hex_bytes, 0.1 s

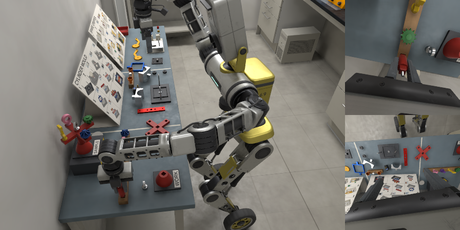R -134 553 1070, 0 100 0, 26 0 -97, 110. L -222 847 547, 0 100 1, 99 0 10, 23. Base. Camera 915, -3 67 74, 100 4 0

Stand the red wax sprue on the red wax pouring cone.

800800800800800800000819859719800801838FFA800800800
